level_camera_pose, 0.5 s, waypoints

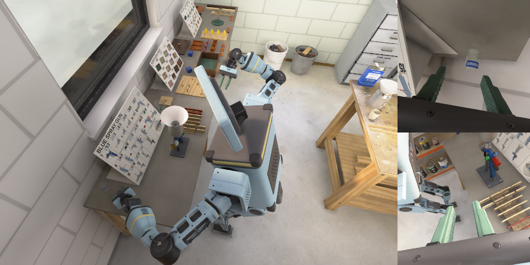R 159 914 1063, -34 67 -66, -89 -1 45, 30. L -455 1183 477, -64 54 55, -66 -1 -75, 60. Base. Camera 2079, 0 79 61, 100 -1 0
R540729516466567434411499545030 L386796369436554555434499425060 B500500500

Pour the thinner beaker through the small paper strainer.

done
